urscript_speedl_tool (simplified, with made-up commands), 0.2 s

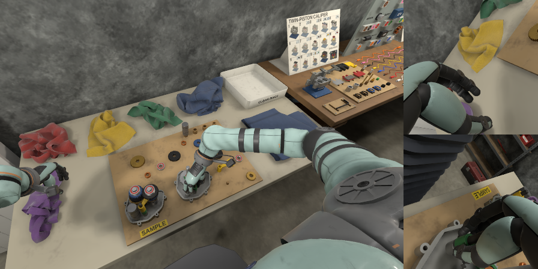R -15 636 314, 0 100 0, -72 0 -70, 11, tips 13 26 104, 20 49 105, 5 50 105. L -400 528 269, 0 100 0, 23 0 -97, 30, tips 13 -18 105, 20 -60 106, 6 -60 105. Base. Camera 688, 1 75 66, 100 -1 0

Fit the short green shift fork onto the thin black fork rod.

right: speedl(in_tool([0.000, 0.000, 0.015, 0.00, 0.00, 0.00]), a=5)
right: rq_move(255)
right: set_thumb([-0.002, -0.024, 0.007])
right: set_index([-0.001, 0.007, 0.002])
right: set_middle([-0.003, 0.015, 0.008])
left: speedl(in_tool([0.000, 0.000, 0.000, 0.00, 0.00, 0.00]), a=5)
left: rq_move(161)
left: set_thumb([0.000, 0.000, 0.000])
left: set_index([0.000, 0.000, 0.000])
left: set_middle([0.000, 0.000, 0.000])
set_base([0.000, 0.000, 0.00])
